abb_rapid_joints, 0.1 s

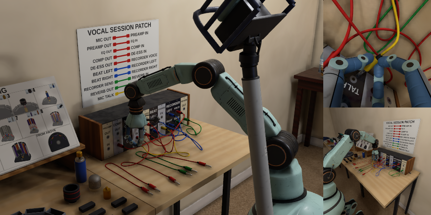R joints -14 33 71 -4 65 -88, 563 138 55, 0 -1 -100, -24 97 -1, 6, tips 0 -15 145, 6 7 143, -5 7 143. Torso joints 131. Base. Camera -597 1187 782, 65 -68 -33, -72 -69 0
MoveAbsJ [-14.1,32.6,71.1,-3.6,65.2,-88.4], vmax, fine, tool0;
g_MoveTo 5.5;
Set_thumb [0.0,-15.1,145.3];
Set_index [5.8,6.6,142.9];
Set_middle [-5.3,6.6,143.2];
Set_torso [131.1];
Set_base [0.0,0.0,0.0];

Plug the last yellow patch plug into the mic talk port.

MoveAbsJ [-14.0,33.0,70.5,-3.5,65.4,-88.4], vmax, fine, tool0;
g_MoveTo 4.7;
Set_thumb [0.0,5.1,135.0];
Set_index [-11.2,-6.4,128.9];
Set_middle [11.9,-6.5,129.1];
